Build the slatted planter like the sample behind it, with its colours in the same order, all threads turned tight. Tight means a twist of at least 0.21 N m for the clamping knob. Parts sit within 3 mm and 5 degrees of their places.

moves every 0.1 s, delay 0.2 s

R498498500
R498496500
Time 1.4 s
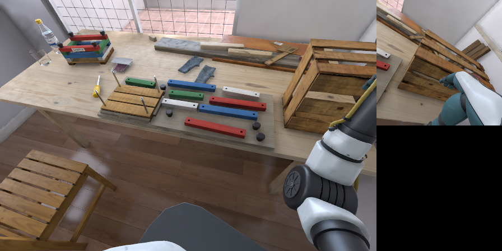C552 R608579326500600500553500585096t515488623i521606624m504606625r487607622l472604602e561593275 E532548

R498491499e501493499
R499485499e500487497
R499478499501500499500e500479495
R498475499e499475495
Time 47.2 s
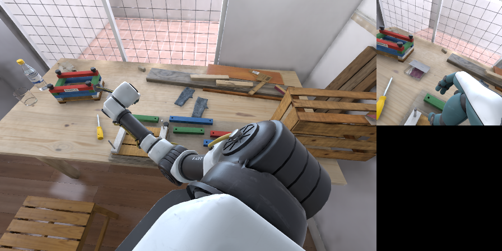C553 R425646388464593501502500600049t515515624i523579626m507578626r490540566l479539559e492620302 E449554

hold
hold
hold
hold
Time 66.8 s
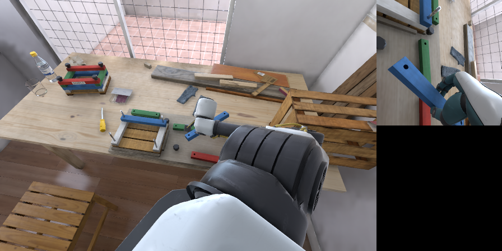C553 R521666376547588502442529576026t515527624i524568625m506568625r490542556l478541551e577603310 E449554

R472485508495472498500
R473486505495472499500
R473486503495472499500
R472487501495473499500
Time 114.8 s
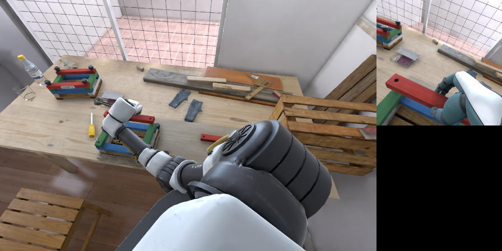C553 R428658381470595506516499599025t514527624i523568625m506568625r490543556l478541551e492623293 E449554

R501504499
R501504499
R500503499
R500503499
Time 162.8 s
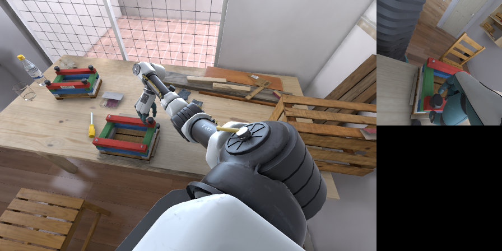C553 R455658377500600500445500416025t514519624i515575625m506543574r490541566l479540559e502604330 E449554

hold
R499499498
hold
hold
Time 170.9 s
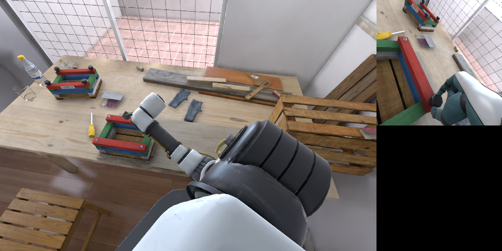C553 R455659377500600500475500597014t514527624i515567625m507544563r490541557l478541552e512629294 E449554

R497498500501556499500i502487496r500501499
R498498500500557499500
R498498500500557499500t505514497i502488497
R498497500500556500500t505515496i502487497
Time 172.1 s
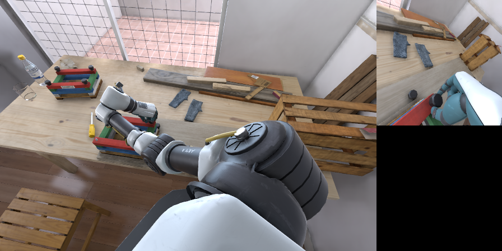C553 R455659377500600500595500532014t514527624i515567625m507545563r490543556l478542551e482611307 E449554

hold
R500498499500500500500
hold
hold
hold
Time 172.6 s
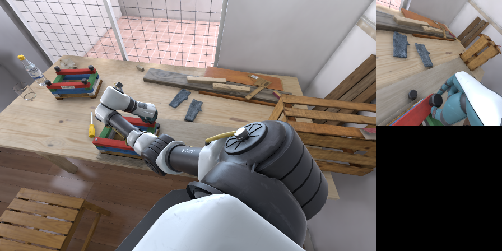C553 R455659376499600500595500532014t515527624i515568625m507545563r490543556l478542551e482612306 E449554

hold
R500498500500498499500t502509498i501492498
R500497501500495499500t500501500i500499500
R500497501501491499500t500498500i500502500
R500497501501484500500t500496500i500504500
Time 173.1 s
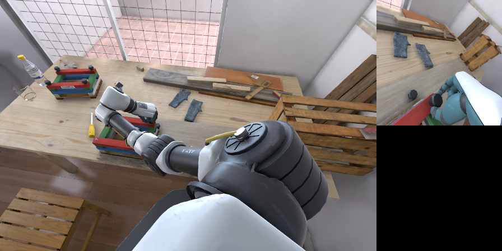C553 R455659376500600500594500534015t514527624i515568625m507545563r490543556l478542551e482612306 E449554

R500498500500469500500t501492500i500507500m500499502r500499502l500499501
R500498498500454500500t501492500m500499506r500499504l501498503
R501499497500445499500t501496500i501502500m500498507l501498505
R501498498500443499500m499499507r500499506
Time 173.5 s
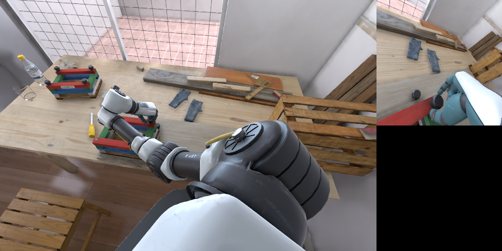C553 R455659377500600500574500567025t515519625i514575625m507544565r490542558l478541552e489619299 E449554

R500498499500443500500m499500505
R500498499500443500500r500499505l500500502
R500499499500443500500m500501502r500500502
R500499499500443500500r500500502l500500502
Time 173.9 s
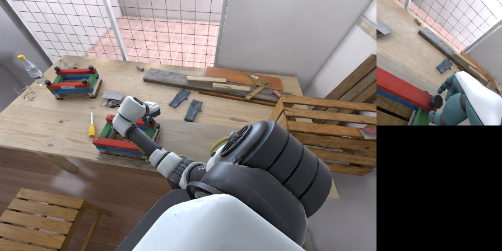C553 R454659377500600500506500600026t515518625i515575625m506543573r490540564l479539557e504628293 E449554

R500498499500443500500l500500502
R499498499500443500500
R499499499499443500500
R499499499499442500500
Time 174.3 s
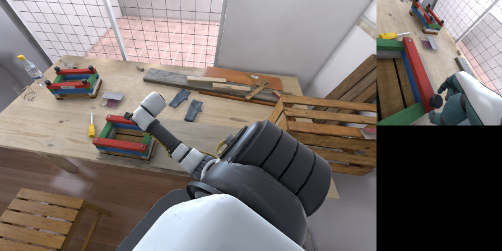C553 R454659377501600501435500576026t515518625i516575625m506544574r490540566l478539559e521628300 E449554

R500499499499443500500
R500498499499443500500
R500498499498443500500
R500498500498442500500
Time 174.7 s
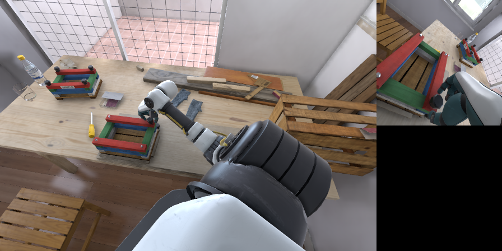C553 R454659377501600502400501509026t515518625i516575625m506544574r490540566l478539559e528620315 E449554

R500498500498443500500
R499497499499446500500
R499497498499464500500
hold
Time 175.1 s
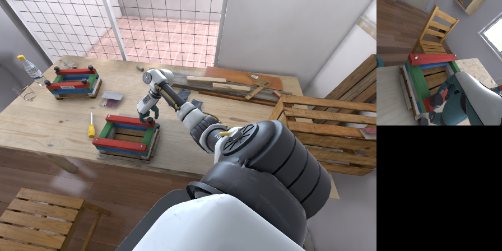C553 R454659377500600501422501437026t515518625i516575625m506544574r490540566l478539559e512610327 E449554

hold
R501497498500500500500
hold
Rt500506500i500496500
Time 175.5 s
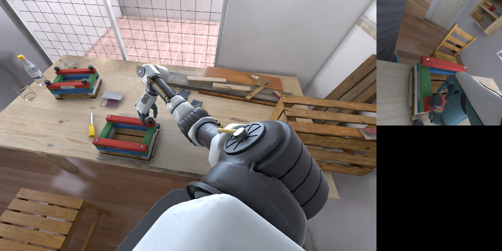C553 R454659377500600500432500427026t515518625i516575625m506544574r490540566l478539559e508607328 E449554

R500499498500502500500
R501498498500504500500t500505500i500496500
R502498498500506500500t500505500i500496500
R502498499501517500500i499496500
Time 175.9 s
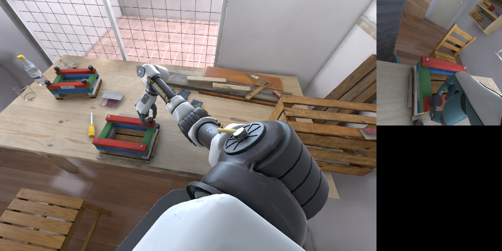C553 R454659376500600500430500428019t515523625i516571625m506544574r490540566l478539559e509608328 E449554

R501499499501536500500t499505500i499496500
R501498498500548500500t500499500i500498500
R501498498500548501500t502512497i502487497m500500499r500500499
R500498498500543501500t504527490i504473490m500500497r500500497l501500498
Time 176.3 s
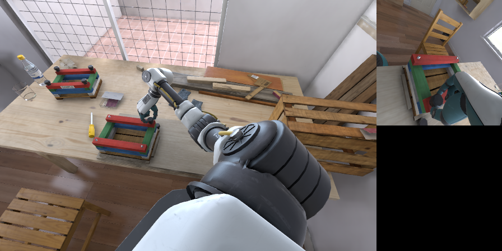C553 R455659377501600500407501462015t514526625i515570626m506544574r490540566l478539559e521614323 E449554

R500498499500541501500t505538483i506462482
R500498499500541500500m500500497r500500497l501501497
R500497499501540500500m500500497r500500497
R499497499501540500500m500500497r500500497l500500498
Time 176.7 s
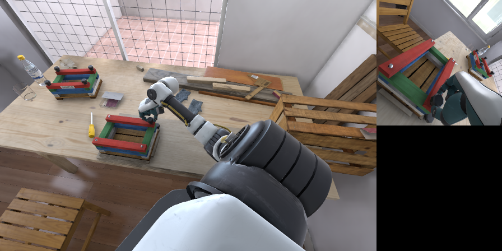C553 R455659376500600500402500519012t515529624i516568625m506544571r490540563l479540557e530621314 E449554

R499497499501540500500t505536484i506462482m500500497r500500497l500500498
R500497499500541500500
R500497499500540500500m500500497r500501497l500501498
R500497499501540500500
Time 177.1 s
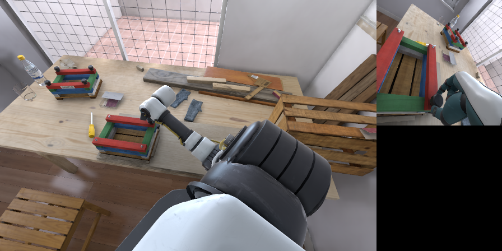C553 R454659376500600500426500567012t515529624i516568625m506544567r490540560l479540554e525627303 E449554

R500497499501541499500m500500497r500501498l500501498
R501497499501541499500
R501497499501541499500m500501498r499501498l500501498
R501497499501536500500
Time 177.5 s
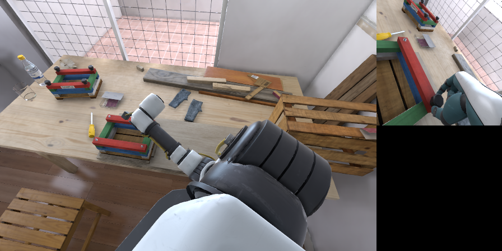C553 R454659376500600500471500596012t513529624i516568625m506544564r490541557l478541552e513629294 E449554

R501497499501526500500
R502497500500518500500t512536484i506463483r500501500
R502497500500515499500
R502497499500514499500t514537483i505464483
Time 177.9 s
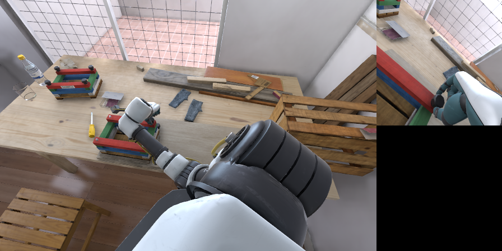C553 R455659376499600500509500600012t508529624i516567625m506545563r490542556l478542551e505628292 E449554

R502497498500514499500
R503497498500514500500
R502497498500514500500
R502497498500514499500t513537483
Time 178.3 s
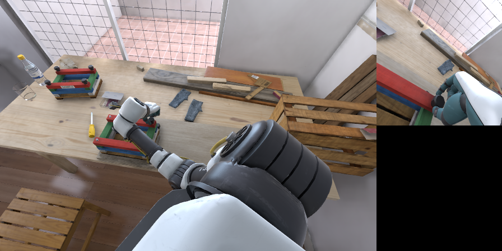C553 R454659376500600500527500596011t511529624i518567625m506545563r490543556l478542551e501626292 E449554

R502497498500515499500
R501498498500497500500
Rt514536483
hold
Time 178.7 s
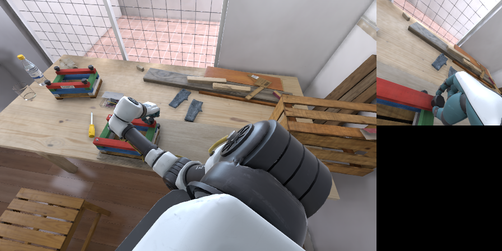C553 R454659376500600500538500592011t511530624i517566625m506545563r490543556l478542551e498625293 E449554

hold
hold
R500498498500504500500
R501498498500508500500
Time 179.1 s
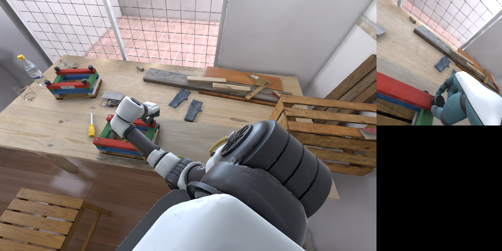C553 R454659376499600500532500595011t515530624i517567625m506545563r490543556l478542551e499626293 E449554

R501498498500510500500
R501498498500510500500
R501497498500507500500
hold
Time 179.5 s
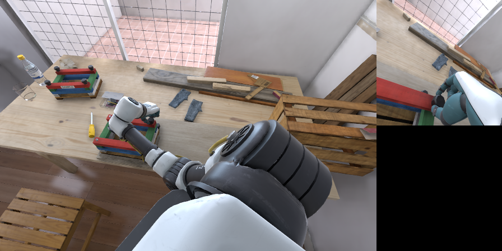C553 R454659376499600501542500591011t514530624i517567625m506545563r490543556l478542551e497625293 E449554

hold
R502498498t510528489i502472488
Rt504510498i500490498
Rt499499500i497503500
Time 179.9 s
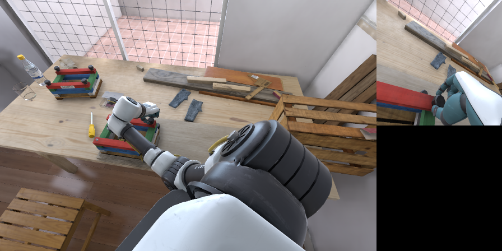C553 R454659376499600500544500590010t514530624i521565625m506545563r490543556l478542551e496624294 E449554

R500496499t498496500i493506501
R502489498t500495500i498506500
R502480498500499500500t501487500i498511500m500499505r500500503l500498504
R501476500500495500500t501490500i497512499m500499506r500499504l500499503
